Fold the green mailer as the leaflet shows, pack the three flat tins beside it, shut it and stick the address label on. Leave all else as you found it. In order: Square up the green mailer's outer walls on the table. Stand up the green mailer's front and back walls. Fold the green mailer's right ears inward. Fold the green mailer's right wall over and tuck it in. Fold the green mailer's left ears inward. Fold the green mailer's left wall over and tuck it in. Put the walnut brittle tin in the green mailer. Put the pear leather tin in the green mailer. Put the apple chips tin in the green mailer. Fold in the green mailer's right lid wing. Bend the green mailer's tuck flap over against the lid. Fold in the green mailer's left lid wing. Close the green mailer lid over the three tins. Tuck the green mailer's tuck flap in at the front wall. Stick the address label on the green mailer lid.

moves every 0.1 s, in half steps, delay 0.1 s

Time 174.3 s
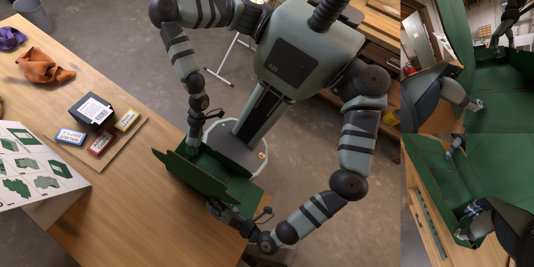C563 R515686329511599508481509402044t512511605i518567605m503567605r490568602e481598399 L538694278477567571594535498075t514502604i517418606m503411605r489410602e619633282

R488504503 Lt493503499i501505501
Rr500500501 Lt494503499
R494502504502500500500 Li501506501
Rr499498501 Lt494503499
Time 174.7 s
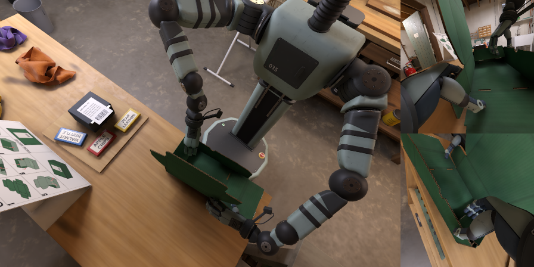C563 R514686329510599509482510402043t513512605i518567605m503567605r490569602e481598399 L538694278476567571593536498075t515502603i517417606m503411605r489410602e619634282

Rr499498500 Li501507501
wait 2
Rr499498500 Li501507501
Rr498497500
hold
Rt499501499 Li501507502
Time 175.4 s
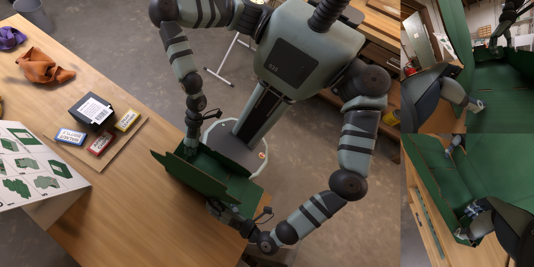C563 R514686329511599509482511402043t513512605i518567605m503567605r490569603e481598399 L538694277476567571593536498075t515502603i517418606m503411605r489410602e619634282

Rr499497499
hold
Rr499497499 Li501508501
L504508506i501507501
R496502504502500500500r499497500 L504510506i501506501
R490504503508496498500t499502501
R486504505510494499500
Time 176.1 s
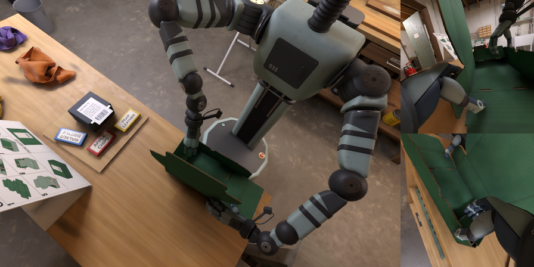C563 R513686329511599510483512402043t513512604i518567605m503567605r489568602e481598399 L538694277476567571593536498075t515502603i517418606m503411605r489410602e619634282

R486504505510496499500 Li501507501
R488504507508500500500
Rt499501500
Lt492503499i501506501
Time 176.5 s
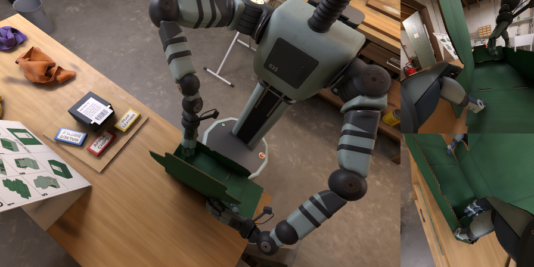C563 R511687330511598516485518403043t513512605i518567605m503567605r489567602e482597398 L538694277476567571593536498075t516502603i518418606m503411605r489410602e619634282

Rr500499500
Li501507501
Rt499500499
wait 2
Rr499499501 Lt491503499
hold
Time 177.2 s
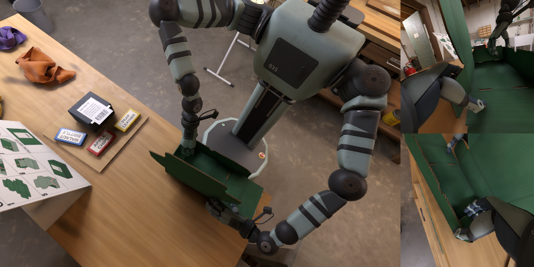C563 R511687330511598516485518403043t512512604i518567605m503567605r490567602e482597398 L538694277476567571593536498075t516502603i518418606m503411605r489410602e619634282

hold
hold
R496502502502500498500
R494502502r499500499
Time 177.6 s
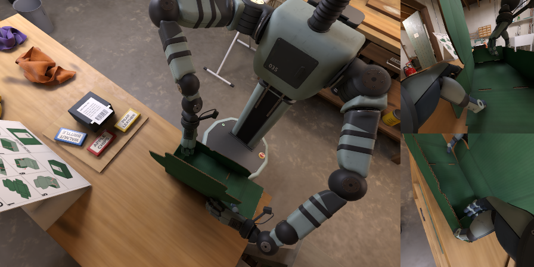C563 R511687330511598516485518403043t512512604i518567605m503567605r489567603e482597398 L538694277476567571593536498075t516502603i518418606m503411605r489410602e619634282

R494502502504498500500
R494502502t500501501
R494502502
Lt490503499
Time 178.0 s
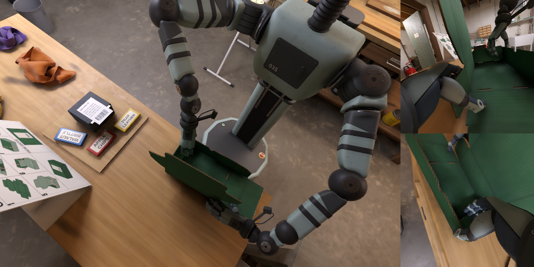C563 R510687330511598518486520403043t512511604i518567605m503567605r490567602e482597397 L538694278476567571593536498075t516502603i518418606m503411605r489410602e619634282

Li500507501
Rr499500500
hold
Lt490503499
Rt500501499
R498500502r498500501
Li501507502
hold
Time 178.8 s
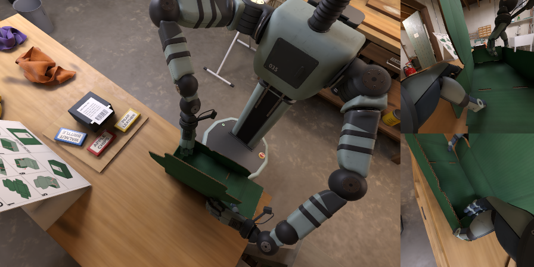C563 R510687330511598518486520403043t513512604i518567605m503567605r490567602e482597397 L538694278476566571593536498075t516502604i517418606m503411605r489410602e619634282

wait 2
Rr499501500 Li502507501
Li502506501
Lt489503499
Li502505501
Rt500500501
Rr498501500 Lt489503498
hold
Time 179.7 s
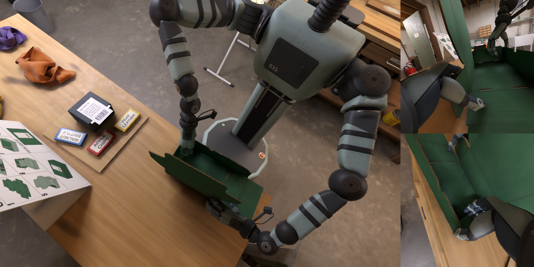C563 R510687330511598518486520403043t513512604i518567605m503567605r490567602e482597398 L538694277476566571593535498074t516501605i518418606m503411605r489410602e619634282

Li501505501
hold
Li501505501
Rt500500499 Lt490503499
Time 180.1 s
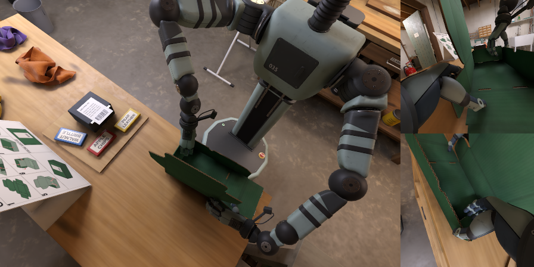C563 R510687330511598518486520403043t513511605i518567605m503567605r489568602e482597397 L538694277476566571594535498075t516501604i517417606m503411605r489410602e619634282

Lt491504499
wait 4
Li501504501
Rr499501500
hold
hold
R496502508494494502500t500497500i500503500m500504500r499505500
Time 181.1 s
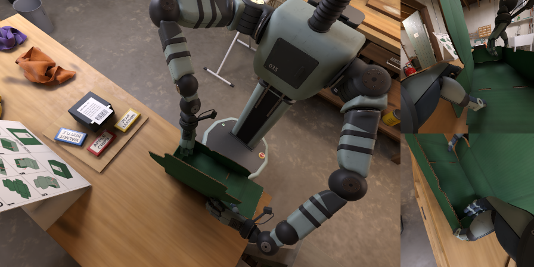C563 R510687330511598518486520403043t513511604i518567605m503567605r489568602e482597397 L538694277476567571593535498075t516501604i517417606m503411605r489410602e619634282

R495502516486488503500t500493500i500507500m500507500r498510500
R495502518488486501500t500490500i500510500m500510500r498514500
R495502514492486502500r498513499 Li501504500
R495502512496484502500r498510499
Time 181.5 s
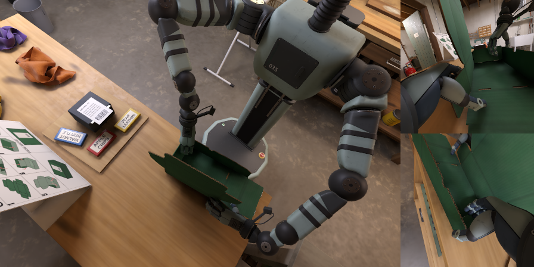C563 R509687332509599512493513401055t512506604i518573605m503573606r489576602e480598403 L538694277476567571594535498075t516501604i517417606m503411605r489410602e619634282

R496502510498482502500r499505499
R492502510496472502500r499502500
R486502509494460504500r499499500e495510524 Li501504501
R482502507492454504500r499498501 Li501505501
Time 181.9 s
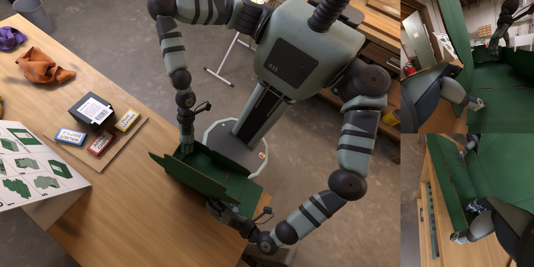C563 R507688334505599510512509401064t512501604i518577605m503578605r489585601e479599408 L538694277477567571594535498075t516501604i517417605m503411605r489410602e619634282

R480504505492450502500r500496501 Li501506502
R474506501486438501500r500495501 Li501507502
R466508494480424501500r500495501 Li502508502
R462510490478416501500r499495501
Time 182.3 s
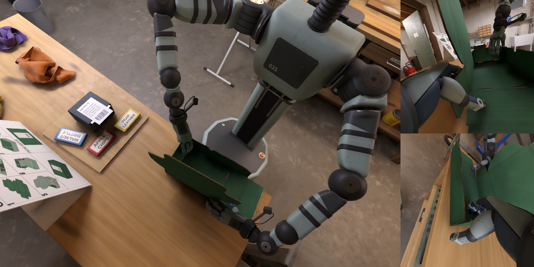C563 R502689334500600502551501414064t512501604i518578605m503578605r490582602e479600409 L538694277476567571594535498075t516501604i517417606m503411605r489410602e619634282

R465508486480420499500 Li502508501
R479504489488448499500r499496500
Rm500498500r499496500 Li501508501
Ri500499500 Li501509502
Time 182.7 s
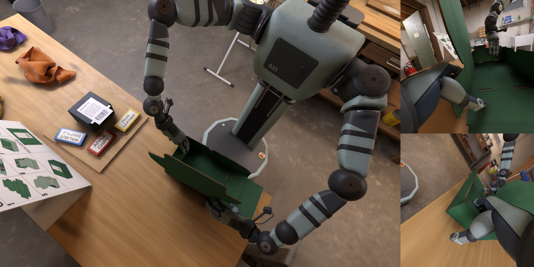C563 R497690331503599490584493446065t512501604i518578605m504579605r489579602e480601403 L538694277476566571593535498075t517502604i518418606m503411605r489410602e619634282

Rr500497500
Ri500498500m499497499
Li501507501
Rm499497500r501497500 Li501506501
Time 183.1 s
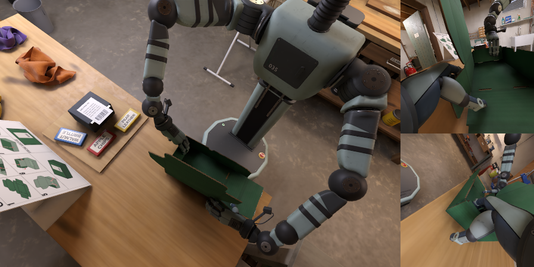C563 R497690331503599490584493447065t512501604i518578605m503579605r489578602e480601402 L538694277476566571593536498075t516502604i518419606m503411605r489410602e619634282

hold
Rm500497501 Lt490503498i501505501
hold
Rr500498500
Ri500498501m500496500 Lt490503499i501505501
hold
Lt491503499i501504501
hold
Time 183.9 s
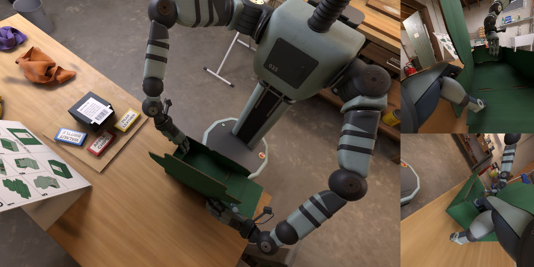C563 R497690331503599490584493447064t512501604i518578606m503578605r489577602e480601402 L538694277476567571593535498075t516501604i517417606m503411605r489410602e619634282

Ri499498500
hold
Li501504500
hold
Lt490504499
hold
Rr500499501
